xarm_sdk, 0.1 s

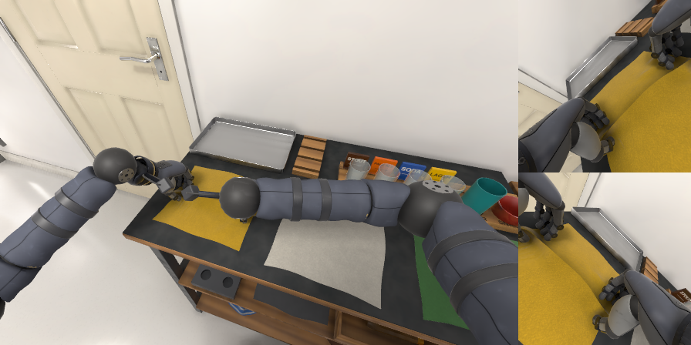R 475 87 15, 1 1 -100, 100 0 1, 30, tips 15 20 124, 21 63 125, 4 69 125, -13 64 122, -28 66 110. L 514 276 14, 2 -1 -100, -94 34 -2, 24, tips 16 -30 123, 21 -69 125, 4 -70 125, -12 -69 122, -28 -71 109. Base. Head 7 46. Camera 128 9 522, 69 8 -72, 12 -99 0
right.set_servo_cartesian([475.2, 86.8, 15.1, 179.2, -0.3, 90.2])
right.set_gripper_position(269)
right.move_thumb(14.9, 20.5, 124.1)
right.move_index(20.9, 62.7, 124.6)
right.move_middle(4.1, 69.0, 124.5)
right.move_ring(-12.5, 64.0, 121.6)
right.move_little(-27.9, 66.4, 109.6)
left.set_servo_cartesian([514.0, 276.3, 14.2, -178.7, -0.1, -110.2])
left.set_gripper_position(215)
left.move_thumb(15.5, -30.1, 123.2)
left.move_index(20.9, -68.9, 125.0)
left.move_middle(4.2, -70.0, 124.8)
left.move_ring(-12.3, -68.8, 121.7)
left.move_little(-27.8, -70.9, 109.1)
base.move(0.0, 0.0, 0.0)
head.move(6.9, 45.8)

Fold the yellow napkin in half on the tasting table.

right.set_servo_cartesian([477.6, 86.1, 10.9, 178.8, -0.1, 90.1])
right.set_gripper_position(245)
right.move_thumb(14.9, 24.9, 123.5)
right.move_index(21.0, 63.3, 125.0)
right.move_middle(4.1, 68.5, 124.5)
right.move_ring(-12.5, 65.3, 121.6)
right.move_little(-27.9, 66.5, 109.6)
left.set_servo_cartesian([514.1, 276.8, 9.5, -179.1, -0.2, -110.2])
left.set_gripper_position(302)
left.move_thumb(14.5, -21.2, 124.6)
left.move_index(20.9, -70.5, 125.6)
left.move_middle(4.2, -70.5, 125.1)
left.move_ring(-12.3, -70.8, 121.6)
left.move_little(-27.8, -72.9, 109.1)
